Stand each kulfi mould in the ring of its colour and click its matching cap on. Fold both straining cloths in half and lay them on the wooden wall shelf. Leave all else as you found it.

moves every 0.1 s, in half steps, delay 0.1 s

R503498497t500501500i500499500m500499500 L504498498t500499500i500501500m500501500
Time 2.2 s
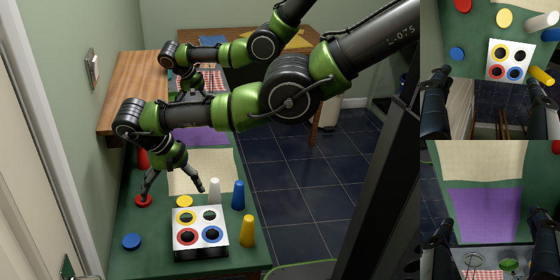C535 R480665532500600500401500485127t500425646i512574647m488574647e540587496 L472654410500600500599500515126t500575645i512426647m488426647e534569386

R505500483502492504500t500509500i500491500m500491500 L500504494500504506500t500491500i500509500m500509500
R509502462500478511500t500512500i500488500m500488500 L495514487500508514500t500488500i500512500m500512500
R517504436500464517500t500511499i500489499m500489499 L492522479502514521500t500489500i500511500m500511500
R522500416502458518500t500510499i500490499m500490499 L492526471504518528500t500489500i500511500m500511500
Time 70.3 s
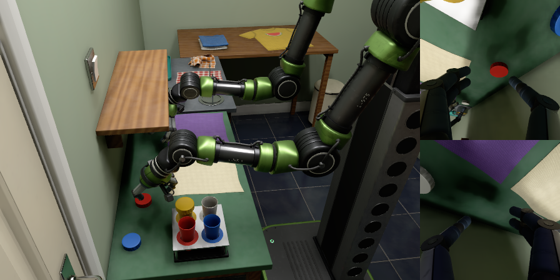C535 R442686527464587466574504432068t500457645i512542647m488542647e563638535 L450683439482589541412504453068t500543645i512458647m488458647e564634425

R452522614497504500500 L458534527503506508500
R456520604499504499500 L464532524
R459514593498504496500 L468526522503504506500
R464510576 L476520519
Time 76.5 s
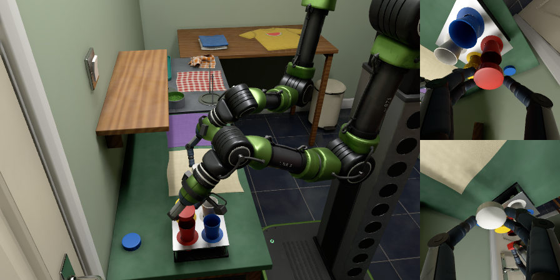C535 R490664445474589463583500444045t500470645i512532647m488531647e572638519 L481661400470591528434501425045t500530645i512468646m488468647e587640422

R504498498
hold
hold
hold
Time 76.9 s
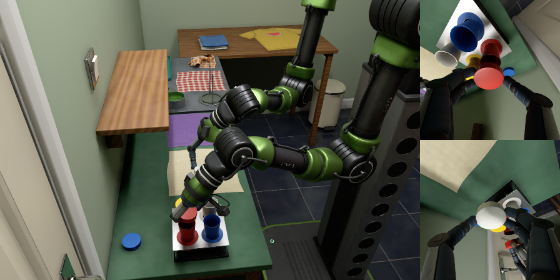C535 R491663443475589463583499444045t500470645i512532647m488531647e572638519 L481661399470591528434501425045t500530645i512468646m488468647e587640422

hold
L503498503
R502500504 L502496504
hold
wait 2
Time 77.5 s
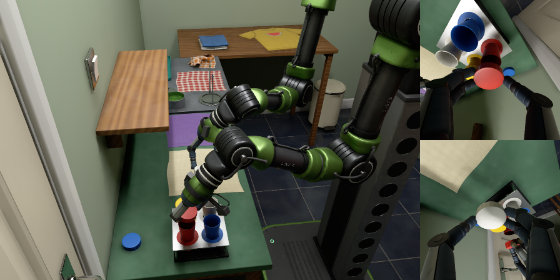C535 R491664444475589462583499444045t500470645i512532647m488531647e572638519 L481661400470591528434501425045t500530645i512468646m488468647e587640422

L504518498500500503500
L507534496503502506500
L508542494
L506534497
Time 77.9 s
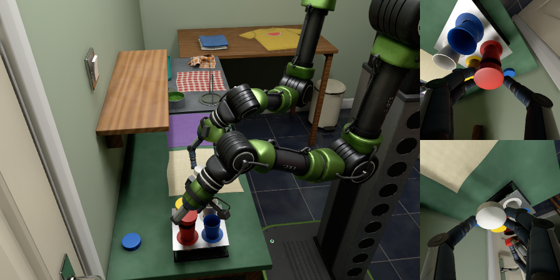C535 R491664444475589463583499444045t500470645i512532647m488531647e572638519 L482666399468590529434501425045t500530645i512468646m488468647e590640423

L499522504
L492512509499500499500
L490506510493500493500
L492506509485498486500
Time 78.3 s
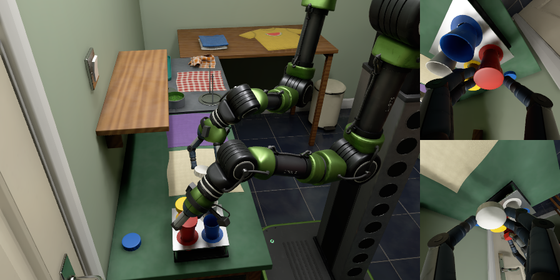C535 R491664444475589463583499444045t500470645i512532647m488531647e572638519 L480669400469591529434501425045t500530645i512468646m488468647e589640423

L497510506480498478500
L500512503478500474500
L500506503483500481500
hold
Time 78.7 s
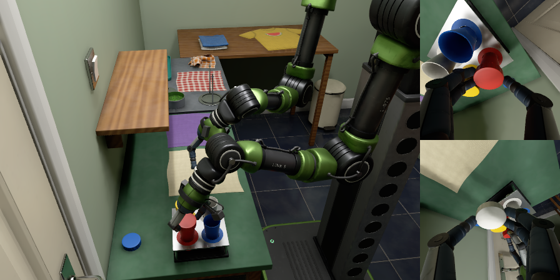C535 R491664444475589463583499444045t500470645i512532647m488531647e572638519 L480671400481597518434501425045t500530645i512468646m488468647e584639423

L501498501497500497500
hold
hold
L503504503t500487497i500511498m500513497
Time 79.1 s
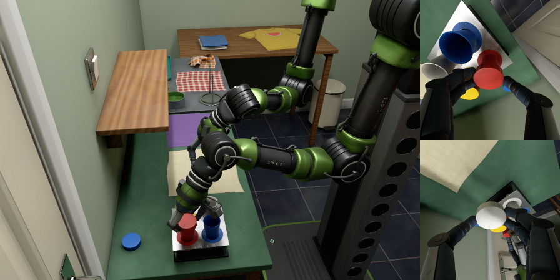C535 R491664444475589463583499444045t500470645i512532647m488531647e572638519 L480671400482597516434501425045t500530645i512468646m488468647e583639423

L501510501t500479494i500517496m500519495
L503518503t500476492i500519495m500521494
L501520501i500519495
R501498501 L504524501
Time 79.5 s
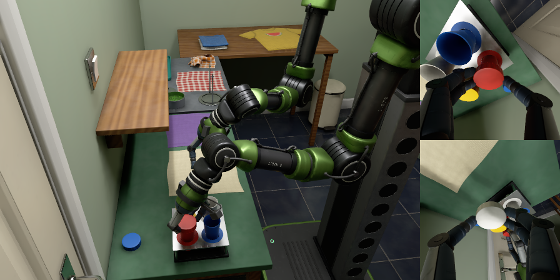C535 R491664444475589462583499444045t500470645i512532647m488531647e572638519 L480673400482597516434500425044t500530644i512469646m488469646e584639423

L504528501m500521495
L503528503
L503524503
L503514503
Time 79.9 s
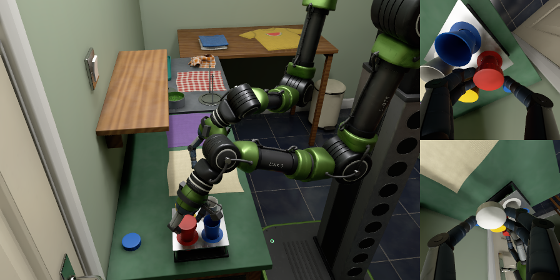C535 R491663444475589462583499444045t500470645i512532647m488531647e572638519 L480673400481597516434500425044t500530644i512469645m488469646e584639423

L504500501
L501486501
L501472501
L503462503
